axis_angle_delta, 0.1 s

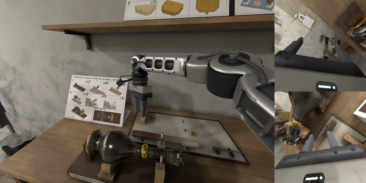R 534 -107 192, -20 3 -98, 92 34 -18, 44. L 380 300 308, 0 0 -100, 0 -100 0, 110. Base. Camera 131 -17 463, 90 -17 -39, -19 -98 0

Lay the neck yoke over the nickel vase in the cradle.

right position: 1.9 -0.3 -1.1; rotation: 0.16 -0.06 -0.99 20.8
left position: 0.0 0.0 0.0
base: 0.0 0.0 0.0
